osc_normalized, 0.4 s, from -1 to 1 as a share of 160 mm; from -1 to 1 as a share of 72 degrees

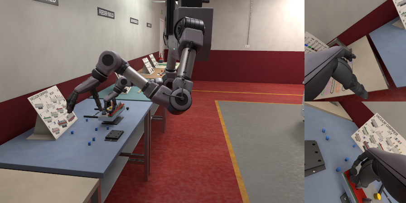R 451 -336 120, -2 0 -100, 95 30 -1, 8, tips 13 31 124, 22 65 125, 5 44 64, -12 42 57, -27 39 52. L 497 376 335, 0 0 -100, -100 0 0, 96, tips 15 12 123, 26 -105 124, 5 -106 125, -16 -106 122, -40 -102 103. Base. Camera 327 1387 615, -10 -97 -24, -100 10 1

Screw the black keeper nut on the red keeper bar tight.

[-0.012, -0.002, -0.005, 0.000, -0.002, -0.678, 1.00, 0.000, 0.000, 0.000, 0.000, 0.000, 0.000, 0.000, 0.006, -0.004, -0.001, 0.008, -0.009, -0.002, 0.006, -0.015, 0.000, 0.000, 0.000, 0.000, 0.000, 0.000, -1.00, 0.000, 0.000, 0.000, 0.000, 0.000, 0.000, 0.000, 0.000, 0.000, 0.000, 0.000, 0.000, 0.000, 0.000, 0.000, 0.000, 0.000, 0.000]
